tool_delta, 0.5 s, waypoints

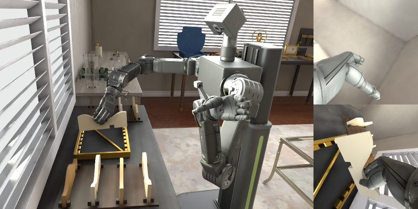R -212 442 919, -54 83 -11, 26 4 -97, 7, tips 13 29 105, 18 48 105, 4 49 105, -11 48 102, -23 45 92. L 151 185 494, -53 -17 -83, -81 41 43, 81, tips 13 10 103, 18 -89 104, 3 -90 105, -11 -90 102, -24 -88 86. Base. Camera 1331, 2 36 93, 100 -6 0

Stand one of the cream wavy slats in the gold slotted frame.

R523498537499498504493t499516494i499491497m500496498r500498499 L500500500500500500500 B500500500
